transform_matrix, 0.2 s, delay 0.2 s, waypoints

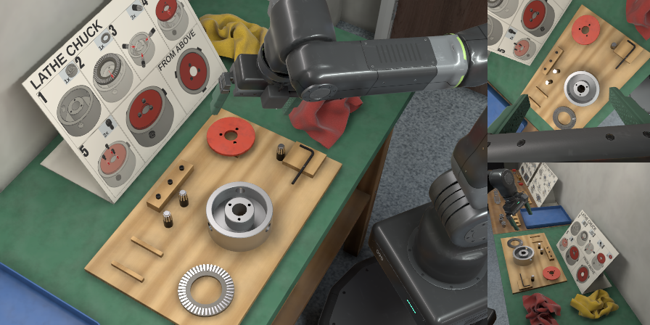R 421 -183 314, 19 -31 -93, -95 18 -25, 110. Camera 715 489 1147, -23 -55 -80, -92 39 -1
matrix: -0.247 -0.951 0.187 0.421 -0.934 0.182 -0.307 -0.183 0.257 -0.250 -0.933 0.314; gripper: 0.110

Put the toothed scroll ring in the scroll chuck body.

matrix: -0.779 -0.540 0.318 0.461 -0.609 0.773 -0.179 -0.114 -0.149 -0.333 -0.931 0.234
